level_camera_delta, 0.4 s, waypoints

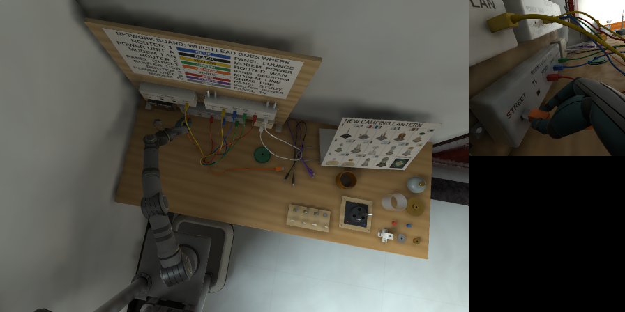R -216 1279 432, 18 52 84, 98 0 -21, 4, tips 15 28 105, 13 51 105, 6 38 52. Base. Camera 1356, 1 98 19, 100 -1 0

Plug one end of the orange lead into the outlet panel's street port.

R499500496500500500496t500509497i502490497m500500500 B500500500
